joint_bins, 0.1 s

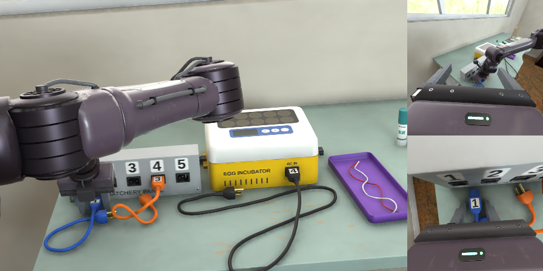R joints 78 63 -95 114 -65 -31 -33, 486 -268 17, 38 -8 -92, -20 -98 0, 44. L joints 47 37 -31 140 -60 -24 -84, 403 -59 344, 45 -85 -27, -88 -47 1, 110. Torso joints 681. Camera -641 -266 686, 88 -20 -42, -25 -97 -6

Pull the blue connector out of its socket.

132 130 132 134 119 131 134 102 128 128 128 128 128 128 128 255 128
